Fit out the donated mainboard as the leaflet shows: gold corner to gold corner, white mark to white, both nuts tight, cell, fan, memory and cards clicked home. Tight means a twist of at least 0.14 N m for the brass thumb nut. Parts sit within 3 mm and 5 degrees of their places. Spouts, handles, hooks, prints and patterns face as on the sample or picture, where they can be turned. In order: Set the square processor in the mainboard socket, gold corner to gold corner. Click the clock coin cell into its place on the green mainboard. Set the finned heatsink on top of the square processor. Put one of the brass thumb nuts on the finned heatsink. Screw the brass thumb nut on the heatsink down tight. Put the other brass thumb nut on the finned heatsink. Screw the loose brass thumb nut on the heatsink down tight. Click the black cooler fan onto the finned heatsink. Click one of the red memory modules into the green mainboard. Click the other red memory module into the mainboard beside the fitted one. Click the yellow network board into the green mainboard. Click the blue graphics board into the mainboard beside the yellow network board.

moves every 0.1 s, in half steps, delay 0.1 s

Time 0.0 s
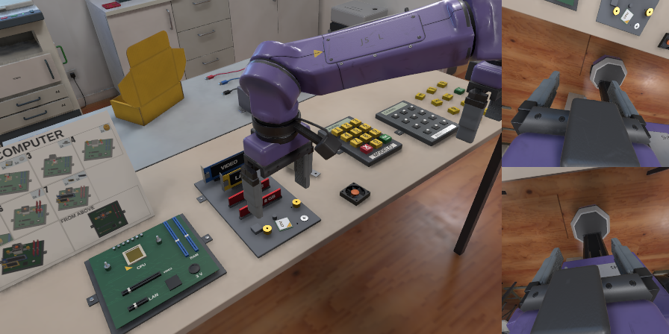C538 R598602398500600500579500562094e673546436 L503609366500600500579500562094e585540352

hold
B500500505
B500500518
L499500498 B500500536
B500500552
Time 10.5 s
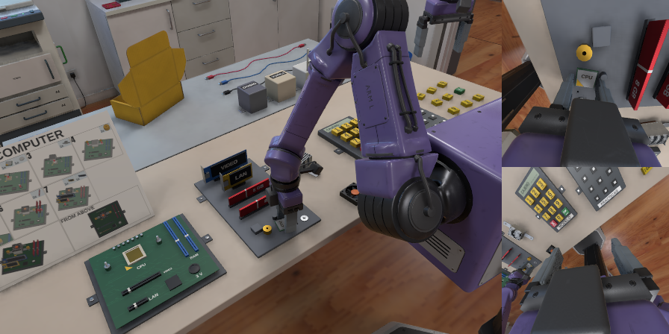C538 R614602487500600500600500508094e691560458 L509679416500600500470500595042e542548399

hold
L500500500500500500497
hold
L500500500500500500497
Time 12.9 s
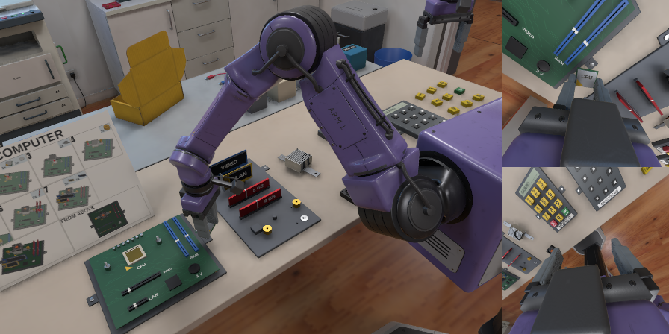C538 R614602487500600500600500508094e691560458 L461667405500600500535500594037e513550385

L381494470500548500500
L381496470500548500500
L381498472501548502500
L383508471501546502500
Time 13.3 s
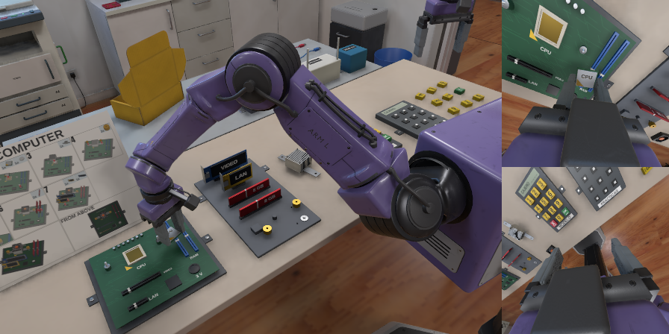C538 R614602487500600500600500508094e691560458 L440666400501600500560499580037e500557378

L393520475501544502500
L410532478499536502500
L433536484501528502500
L460530493501516502500
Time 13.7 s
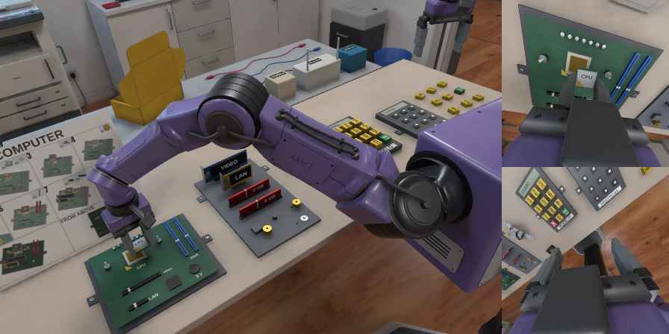C538 R614602487500600500600500508094e691560458 L420670395501600500580500559037e488569373

L480520497
hold
hold
hold
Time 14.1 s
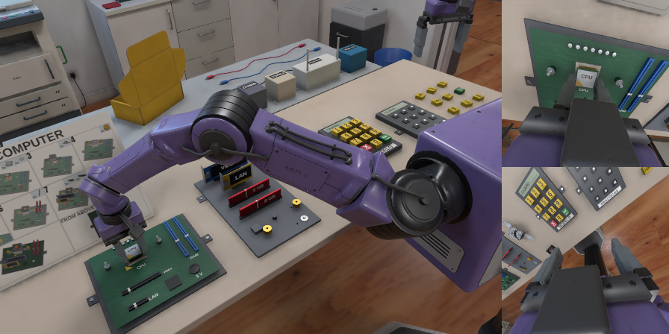C538 R614602487500600500600500508094e691560458 L416673394500600500583500555037e485575372

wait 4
L501502502
L500504500498500499500
L500510500
L500512500498500499500
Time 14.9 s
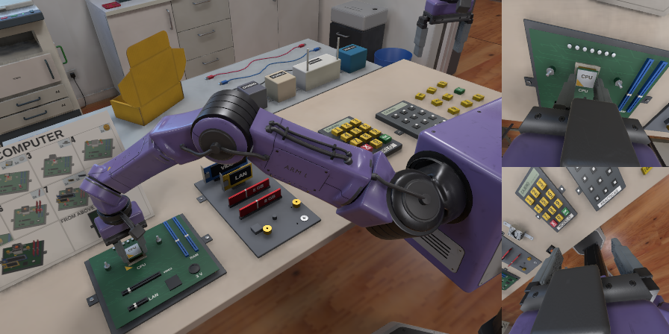C538 R614602487500600500600500508094e691560458 L416674394500600500583500555037e485575372

L502514499498500499500
L500510500
hold
L500502500
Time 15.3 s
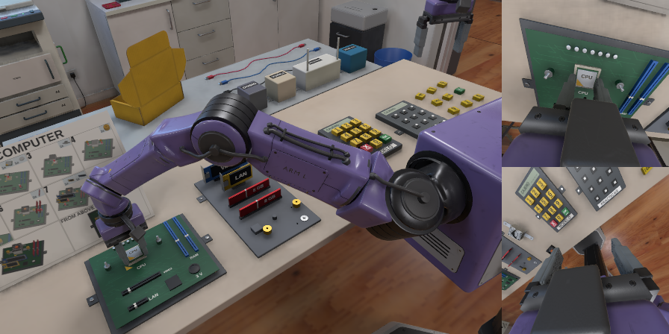C538 R614602487500600500600500508094e691560458 L416676394501600498583500555037e484577373

hold
hold
L500502500500500500507
hold
hold
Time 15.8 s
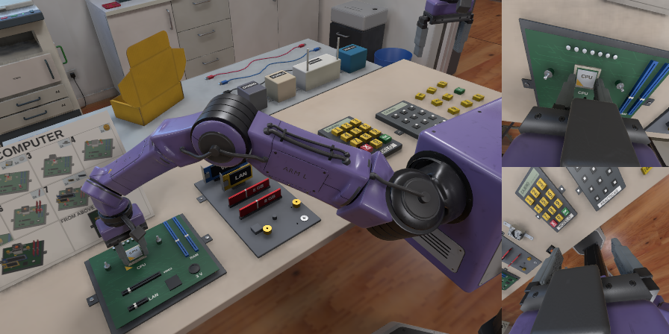C538 R614602487500600500600500508094e691560458 L416676394501600498583500555044e484577373

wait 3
L500498500
L502492499
L509478502500502500500
L523462506500504500500
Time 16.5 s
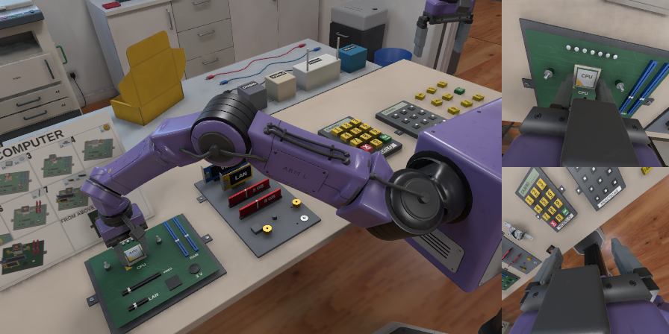C538 R614602487500600500600500508094e691560458 L416675394501600498583500555044e484577373

L548452513500510500500e533440505
L574454518500516500500
L597466524500522500500
L614480527500524500496
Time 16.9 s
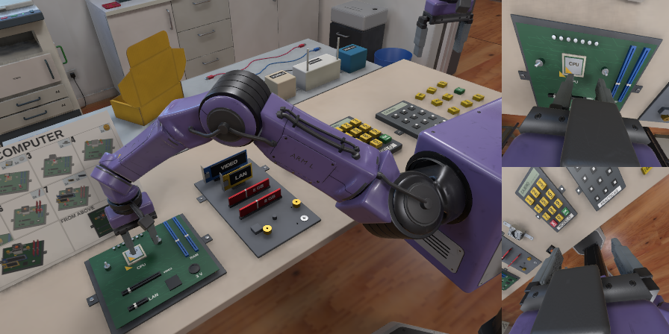C538 R614602487500600500600500508094e691560458 L425668396501600499587500550044e489568373

L623492529499526498500
L627500530499528498500
L628504532501528498500
L630504533502528499500
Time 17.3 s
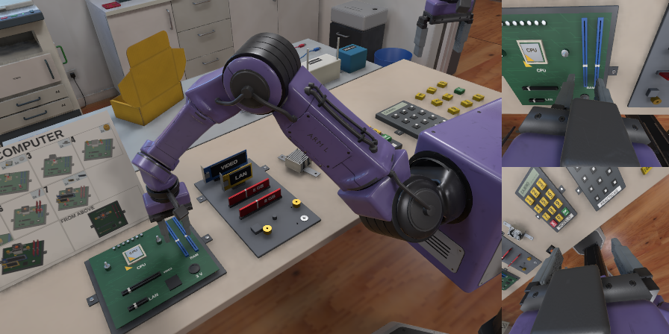C538 R614602487500600500600500508094e691560458 L445666401500600498593500536040e499556374

L630504533502528499500
L630502531499528498500
L628502532499528498500
L628502532499528498500
